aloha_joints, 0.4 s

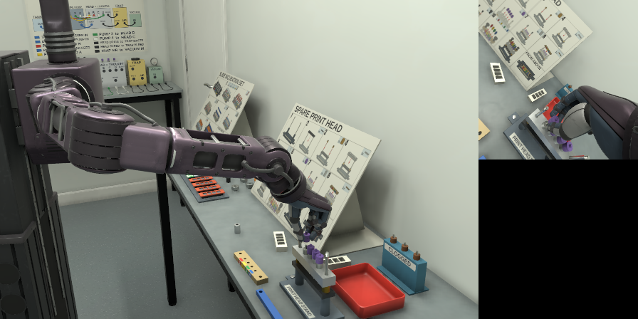R joints 97 67 -111 87 102 -39 -12, 547 -323 134, 0 1 -100, 89 45 0, 7, tips 13 29 104, 20 49 105, 5 48 105, -8 35 47, -18 35 42. Torso joints 715. Base. Camera 373 -1098 559, 6 94 -33, 100 -7 -3
[1.694, 1.161, -1.933, 1.513, 1.782, -0.688, -0.214, 0.08, 0.013, 0.029, 0.104, 0.020, 0.049, 0.105, 0.005, 0.048, 0.105, -0.008, 0.035, 0.047, -0.018, 0.035, 0.042, 0.715, 0.000, 0.000, 0.000]

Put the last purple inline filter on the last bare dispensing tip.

[1.649, 1.158, -1.909, 1.476, 1.859, -0.673, -0.283, 0.00, 0.013, 0.038, 0.101, 0.019, 0.043, 0.104, 0.005, 0.045, 0.103, -0.008, 0.035, 0.048, -0.018, 0.035, 0.042, 0.715, 0.000, 0.000, 0.000]
